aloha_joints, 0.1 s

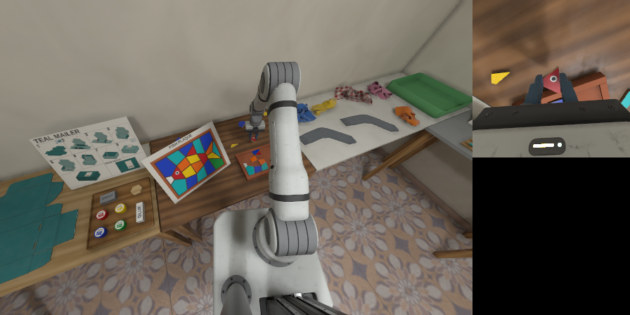R joints 1 54 91 0 34 0, 651 -14 68, 1 0 -100, -2 -100 0, 28. Torso joints 601. Base. Camera -5 144 820, 56 -4 -83, -8 -100 0
[0.024, 0.949, 1.584, 0.004, 0.602, -0.006, 0.26, 0.601, 0.000, 0.000, 0.000]

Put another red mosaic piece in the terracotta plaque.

[-0.007, 0.852, 1.830, 0.006, 0.453, -0.109, 0.22, 0.601, 0.000, 0.000, 0.000]
